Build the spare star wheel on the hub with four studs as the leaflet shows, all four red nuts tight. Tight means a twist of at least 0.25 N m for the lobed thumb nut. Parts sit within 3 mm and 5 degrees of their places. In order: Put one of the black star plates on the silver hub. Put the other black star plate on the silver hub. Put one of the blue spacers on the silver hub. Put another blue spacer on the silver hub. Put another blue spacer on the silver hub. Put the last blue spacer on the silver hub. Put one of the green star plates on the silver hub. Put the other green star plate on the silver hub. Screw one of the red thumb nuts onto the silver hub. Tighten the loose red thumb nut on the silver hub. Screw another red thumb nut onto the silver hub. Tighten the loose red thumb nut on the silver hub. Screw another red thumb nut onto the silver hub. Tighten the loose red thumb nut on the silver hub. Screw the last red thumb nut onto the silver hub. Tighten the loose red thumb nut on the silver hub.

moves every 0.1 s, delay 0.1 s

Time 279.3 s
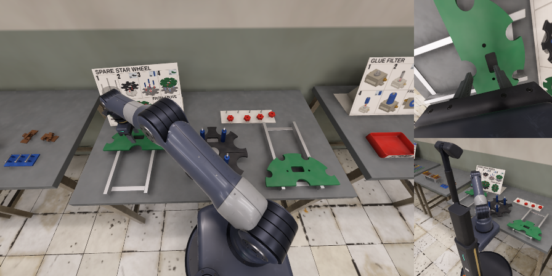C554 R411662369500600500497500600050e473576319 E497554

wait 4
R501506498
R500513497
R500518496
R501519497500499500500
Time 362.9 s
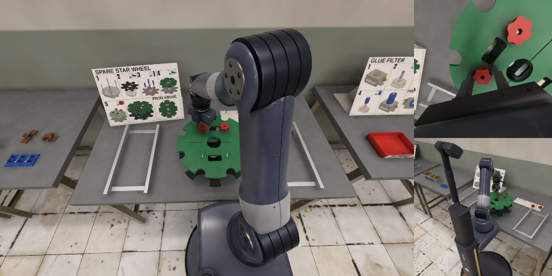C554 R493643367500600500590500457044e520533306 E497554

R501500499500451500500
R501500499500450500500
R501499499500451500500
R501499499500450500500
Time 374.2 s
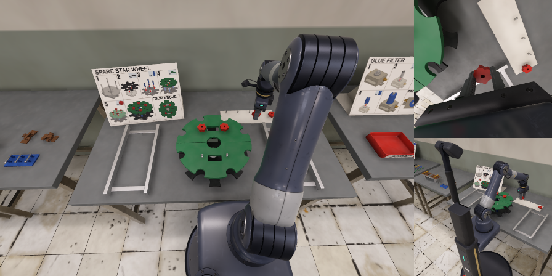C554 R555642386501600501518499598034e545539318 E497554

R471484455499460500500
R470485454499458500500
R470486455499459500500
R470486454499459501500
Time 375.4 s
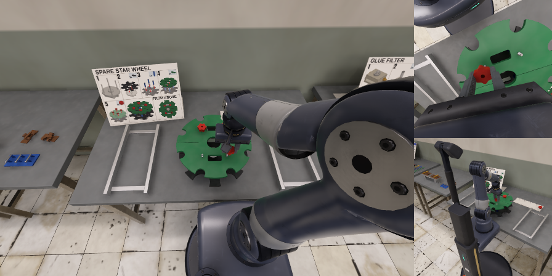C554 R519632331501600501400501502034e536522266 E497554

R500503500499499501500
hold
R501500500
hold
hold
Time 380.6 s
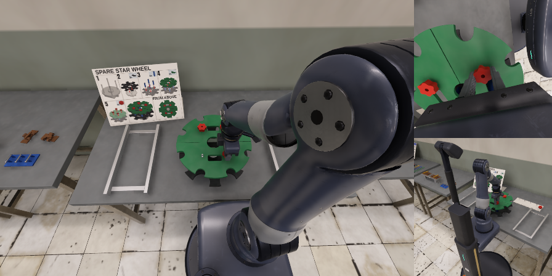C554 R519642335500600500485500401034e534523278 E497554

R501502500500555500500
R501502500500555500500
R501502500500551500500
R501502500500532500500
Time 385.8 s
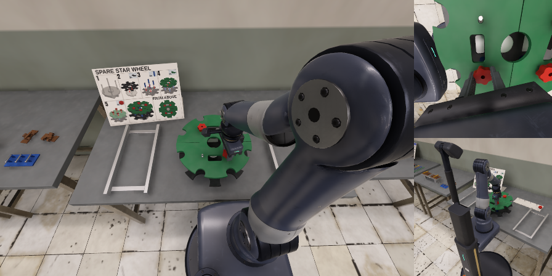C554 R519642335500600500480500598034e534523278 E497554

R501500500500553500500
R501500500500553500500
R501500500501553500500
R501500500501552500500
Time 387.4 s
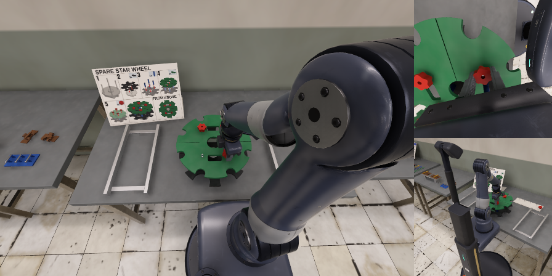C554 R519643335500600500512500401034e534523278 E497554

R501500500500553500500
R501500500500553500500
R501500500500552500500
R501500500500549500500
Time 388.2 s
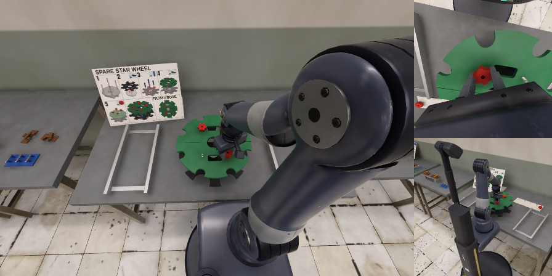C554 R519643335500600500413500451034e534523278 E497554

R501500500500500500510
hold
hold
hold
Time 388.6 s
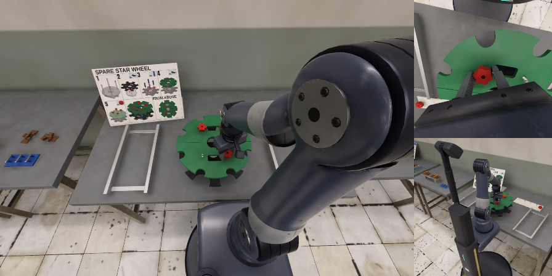C554 R519643335500600500413500451044e534523278 E497554

R501500500500488500500
R501500500500466500500
R500499500500452500500
R500499499500448500500
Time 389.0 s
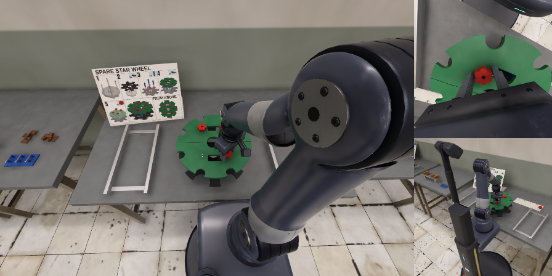C554 R519643335500600500441500419044e533523278 E497554

R500500499500447500500
R501500500500447500500
R501500500500448500500
R501500500500448500500
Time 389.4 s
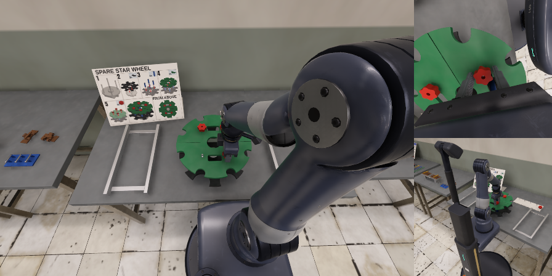C554 R519643335500600500508500400044e534523278 E497554

R500500500500447500500
R500499500500446500500
R501499500500447500500
R501500500500447499500
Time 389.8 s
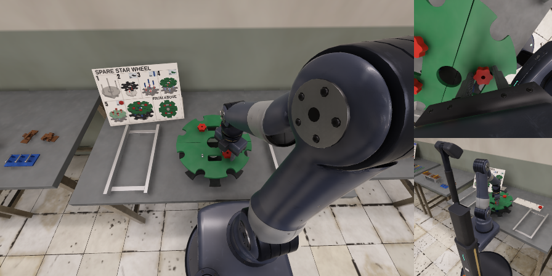C554 R519643335500600500577500436044e534523278 E497554

R500500499500447499500
R500500499499448500500
R501500500499448500500
R501500500500447500500
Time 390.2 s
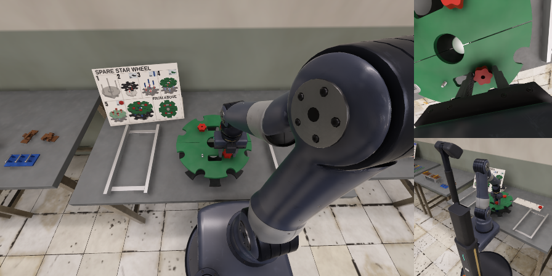C554 R519643335500600500599500512044e533523278 E497554

R501499500500447500500
R501499500500447500500
R500500500500448500500
R500500499500447500500
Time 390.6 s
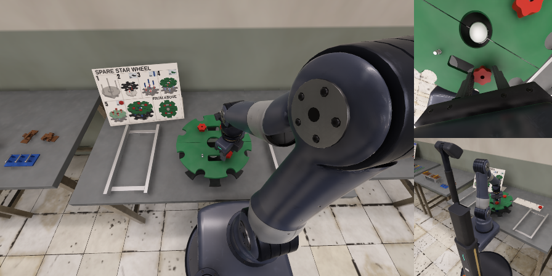C554 R519643335500600500560500580044e533523278 E497554

R501500500500447500500
R501500500500447500500
R500500500500447500500
R500500500500447500500
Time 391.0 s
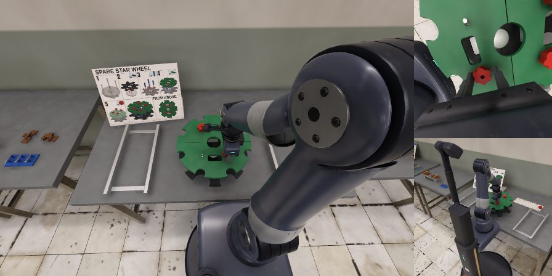C554 R519643335500600500484500599044e533523278 E497554

R501499500500447500500
R501499500500448500500
R500500499500460500500
R500500499500482500500
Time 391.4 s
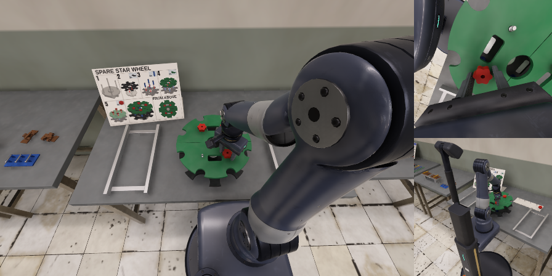C554 R519643335500600500419500558044e533523278 E497554

R501500500500496500500
hold
R501500500500500500460
R500499500500500500460
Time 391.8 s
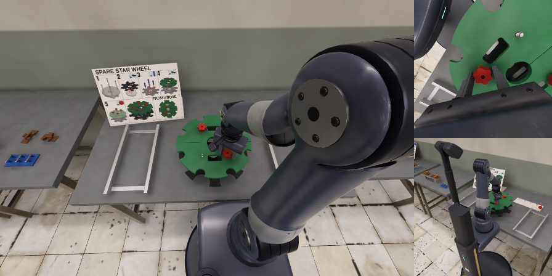C554 R519643335500600500414500551044e533523278 E497554

R500499500500500500460
R501500499500500500465
hold
hold
R500500500500512500500
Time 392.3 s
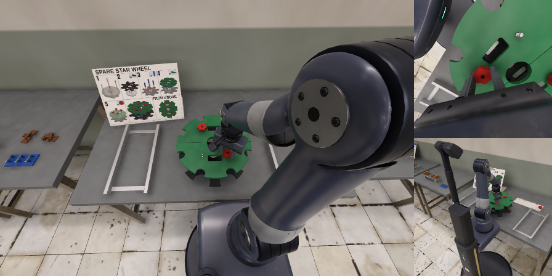C554 R519643335500600500414500551034e534523278 E497554

R500500500500534500500
R500500500500548500500
R500500500500552500500
R500500500500553500500
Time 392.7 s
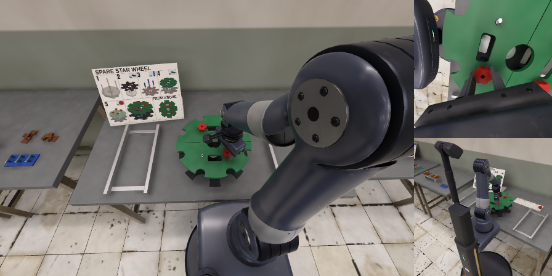C554 R519643335500600500461500592034e533523279 E497554

R500500500500553500500
R500500500500553500500
R500500500500553500500
R500500500500553500500
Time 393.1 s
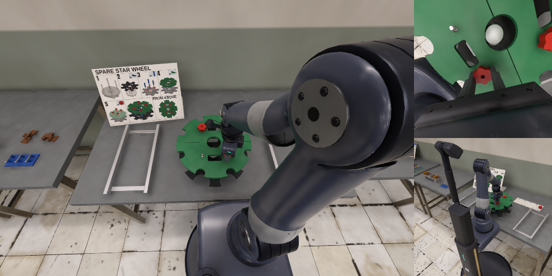C554 R519643334500600500540500592034e533523278 E497554

R500500501500552500500
R500500501500554500500
R500500501500554500500
R501500501500553500500
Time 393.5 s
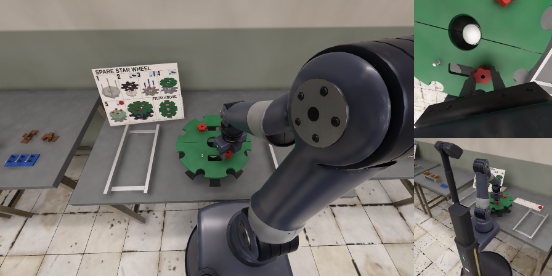C554 R519643334500600500590500544034e533523279 E497554

R501500501500553500500
R501500501500553500500
R501500501500553500500
R501500501500552500500
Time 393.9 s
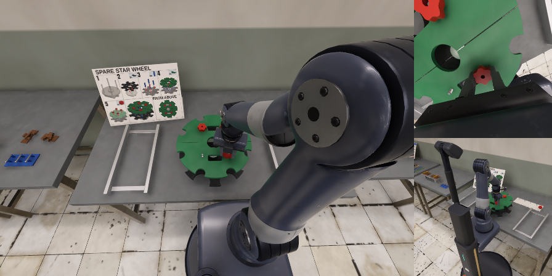C554 R519643334500600500594500466034e534523279 E497554

R501500501500553500500
R501500501500553500500
R502500501500552500500
R502500501500553500500
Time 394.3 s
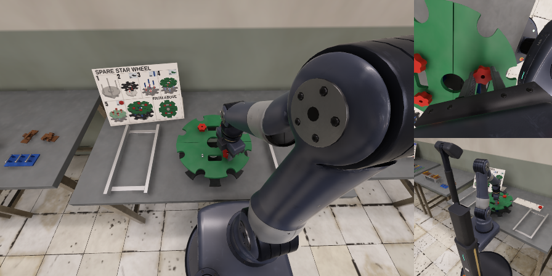C554 R519643335500600500541500409034e534523279 E497554

R502500500500553500500
R502500500500553500500
R502500500500554500500
R502500500500552500500
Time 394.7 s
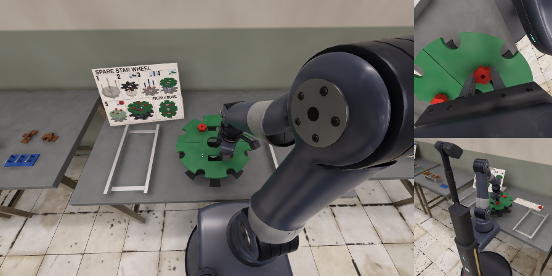C554 R519643335500600500463500407034e534523278 E497554

R502500500500553500500
R502500500500540500500
R502500500500519500500
hold
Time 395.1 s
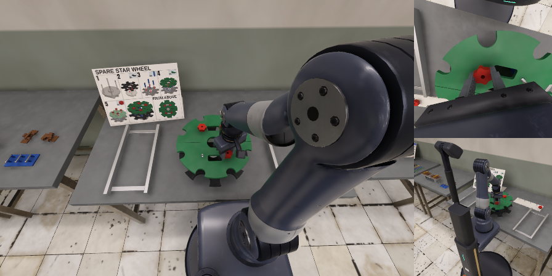C554 R519643335500600500413500451034e534523279 E497554

hold
R501500499500500500510
hold
hold
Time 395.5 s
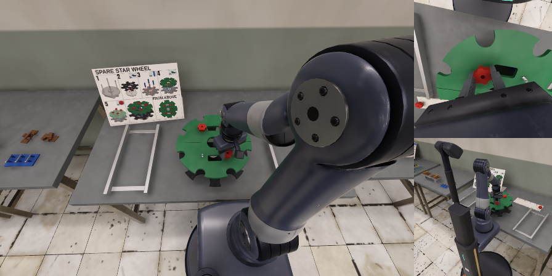C554 R519643335500600500413500451043e533523279 E497554

R501500500
R501500500500496500500
R501500500500479500500
R501500500500460500500
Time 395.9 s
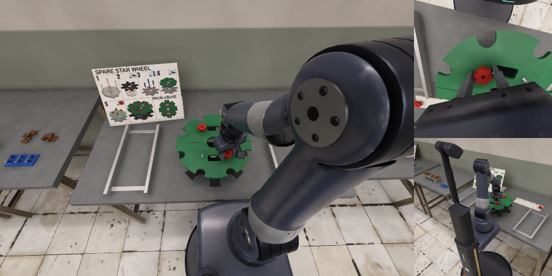C554 R519643335500600500420500440044e533523279 E497554

R500499500500451500500
R500499500500450500500
R500500500500450500500
R501500500500450500500
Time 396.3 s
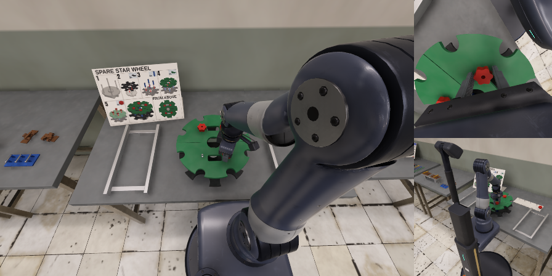C554 R519643335500600500483500402044e533523279 E497554

R501500500500450500500
R501500499500450500500
R500500499500450500500
R500499500500450500500
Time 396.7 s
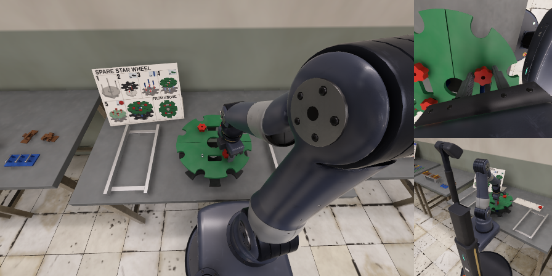C554 R519643335500600500556500417044e533523279 E497554

R501499500500450500500
R501500500500450500500
R501500500499450500500
R500500500499450499500
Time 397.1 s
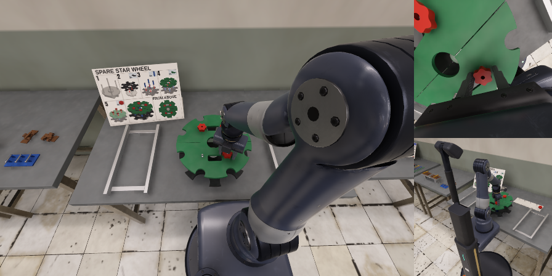C554 R519643335500600500598500478044e533523279 E497554

R500500500500451500500
R501500499500451500500
R501500499500451500500
R500499500500449500500
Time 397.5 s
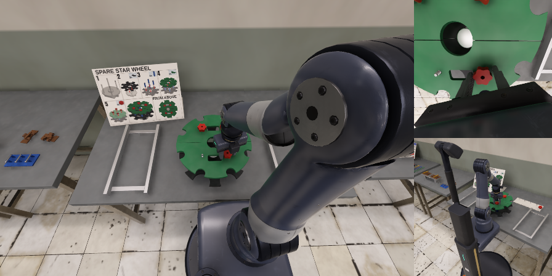C554 R519643335500600500586500551044e533523279 E497554

R500499500500449500500
R501500500500451500500
R501500500500451500500
R501500500500454500500
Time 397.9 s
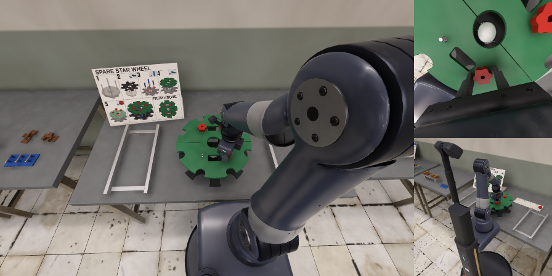C554 R519643335500600500536500593044e533523279 E497554

R500500500500471500500
hold
hold
R501499499500500500460
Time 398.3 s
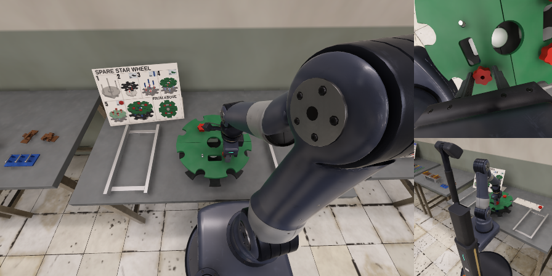C554 R519643335500600500501500600044e533523279 E497554

R501499499500500500460
R501500500500500500460
hold
R501500500500504500500
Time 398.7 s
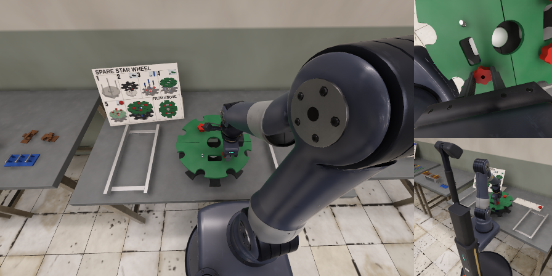C554 R519643335500600500501500600034e533523279 E497554

R501500500500521500500
R501500500500539500500
R501500500500547500500
R501500500500548500500
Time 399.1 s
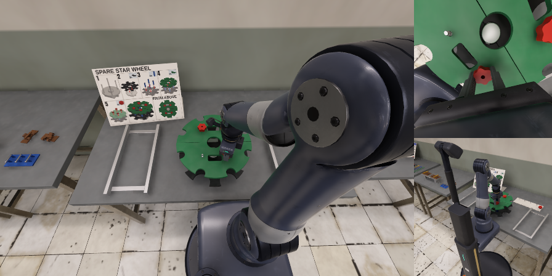C554 R519643335500600500540500592034e533523279 E497554

R501500500500548500500
R501500500500549500500
R501500500500548500500
R501500501500549500500
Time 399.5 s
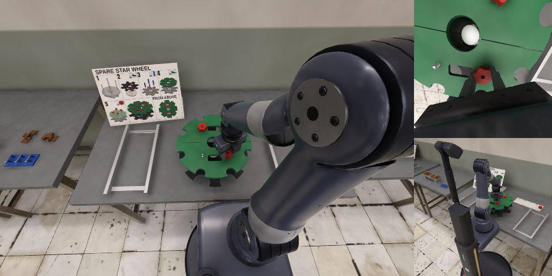C554 R519643334500600500595500532034e533523279 E497554

R501500501500549500500
R501500501500549500500
R501500501501548500500
R501500501501549500500
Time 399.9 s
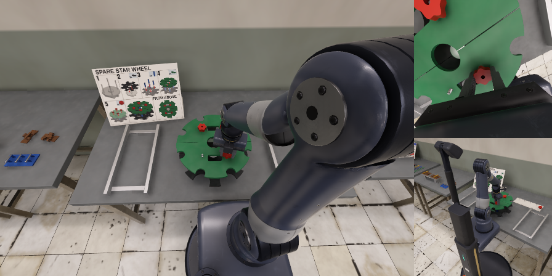C554 R519643335500600500595500469034e533523279 E497554

R501500501500548500500
R501500500500549500500
R501500500501548500500
R501500500500549499500
